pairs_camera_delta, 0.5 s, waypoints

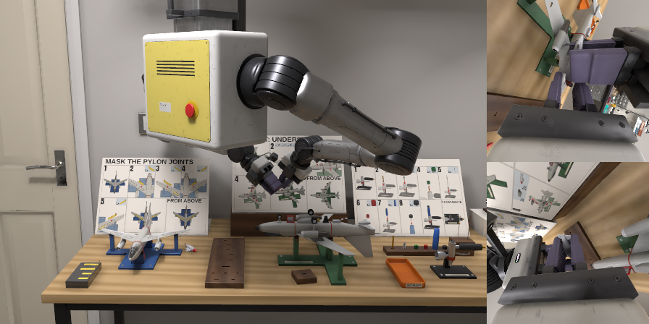R 139 66 1612, -40 65 64, 69 68 -26, 13. L 104 86 1597, 65 72 -25, 27 -52 -81, 21. Base. Camera 643, 0 -98 -21

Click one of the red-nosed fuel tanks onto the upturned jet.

R: position x=+3 y=+1 z=+1 rotation rx=-0.7 ry=+0.7 rz=+0.3 grip=-13 | L: position x=-16 y=-18 z=+6 rotation rx=+0.0 ry=-0.1 rz=+0.0 | base forward=+0 left=+0 turn_left=+0.0
